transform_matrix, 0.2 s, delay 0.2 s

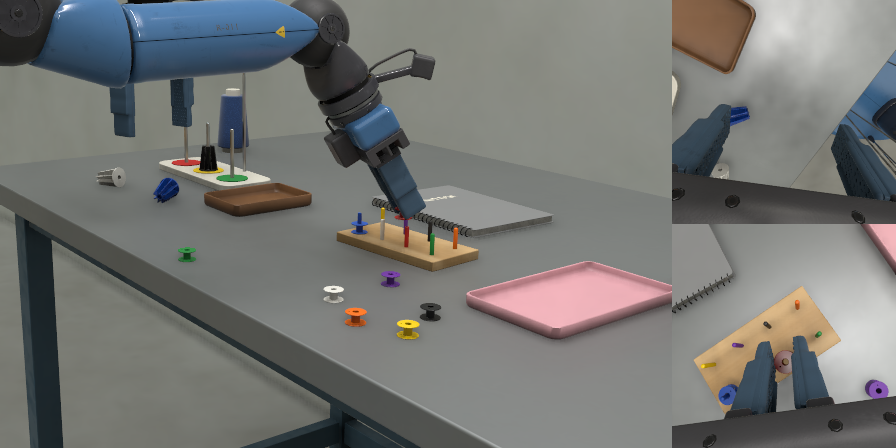R 703 -231 67, 49 -12 -86, -22 -97 0, 19. L 514 78 125, 1 0 -100, -90 -43 -1, 94. Camera 87 -1111 323, 49 83 -26, 86 -51 2
right matrix: 0.840 -0.224 0.494 0.703 -0.191 -0.975 -0.117 -0.231 0.508 0.004 -0.862 0.067; gripper: 0.019
left matrix: 0.429 -0.903 0.007 0.514 -0.903 -0.429 -0.002 0.078 0.004 -0.006 -1.000 0.125; gripper: 0.094

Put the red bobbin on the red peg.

right matrix: 0.839 -0.230 0.493 0.708 -0.196 -0.973 -0.119 -0.233 0.507 0.003 -0.862 0.061; gripper: 0.000
left matrix: 0.429 -0.903 0.007 0.514 -0.903 -0.429 -0.002 0.078 0.005 -0.005 -1.000 0.126
